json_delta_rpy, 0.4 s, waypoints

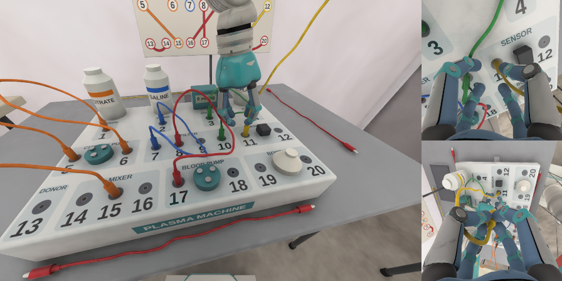R 390 -175 1146, 28 6 -96, -81 56 -20, 6, tips 0 -10 119, 10 0 120, 0 9 119, -9 0 119. L 436 -66 883, -4 -19 -98, 57 -81 13, 31, tips 0 22 123, 27 0 124, 0 -23 124, -22 0 123. Base. Head 0 41. Camera 161 0 1051, 75 0 -66, 0 -100 0

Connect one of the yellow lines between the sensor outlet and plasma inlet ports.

{"right": {"position": {"x": 24.9, "y": 9.2, "z": -23.4}, "rotation": {"roll": -0.5, "pitch": 0.8, "yaw": 0.0}, "grip": 0.00, "thumb": {"thumb_x": 0.0, "thumb_y": 29.5, "thumb_z": -27.4}, "index": {"index_x": -39.7, "index_y": 0.0, "index_z": -47.0}, "middle": {"middle_x": 0.0, "middle_y": -38.9, "middle_z": -45.2}, "ring": {"ring_x": 39.0, "ring_y": 0.0, "ring_z": -43.0}}, "left": {"position": {"x": 3.8, "y": 51.2, "z": 77.4}, "rotation": {"roll": 0.0, "pitch": 0.1, "yaw": 0.0}, "grip": 0.24, "thumb": {"thumb_x": 0.0, "thumb_y": 0.1, "thumb_z": 0.2}, "index": {"index_x": -5.8, "index_y": 0.0, "index_z": -1.1}, "middle": {"middle_x": 0.0, "middle_y": 0.7, "middle_z": -0.9}, "ring": {"ring_x": -0.4, "ring_y": 0.0, "ring_z": -0.1}}}
